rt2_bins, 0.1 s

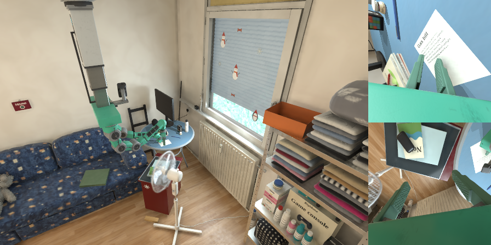R 533 -104 920, 0 0 -100, 28 96 0, 104. L 652 157 730, 58 27 -77, -69 -33 -64, 26. Base. Camera -166 -1827 2196, 43 76 -49, 87 -50 -2

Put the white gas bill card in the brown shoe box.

0 128 128 128 128 128 128 0 127 128 125 128 128 128 191 128 128 128
